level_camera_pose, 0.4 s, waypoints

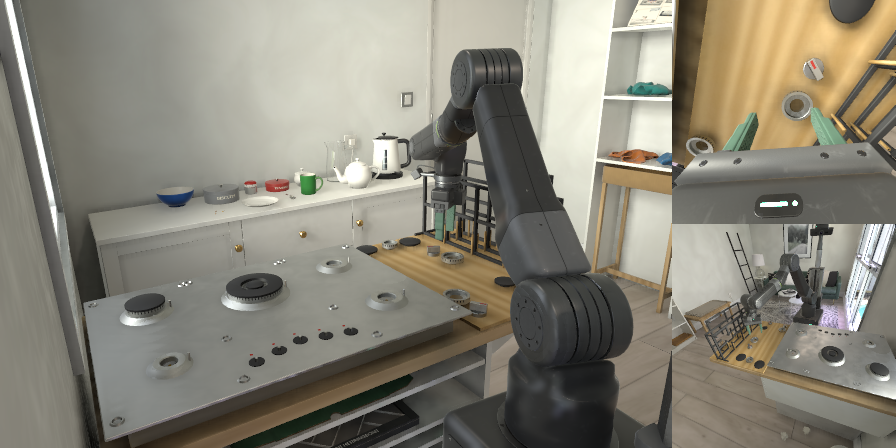R 272 415 1234, -2 100 0, 51 1 86, 72. Base. Camera 519, -1 30 95, 100 4 0
R568604559498600500551501586072 B500500500

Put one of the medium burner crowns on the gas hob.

R575608562500600500551500586072
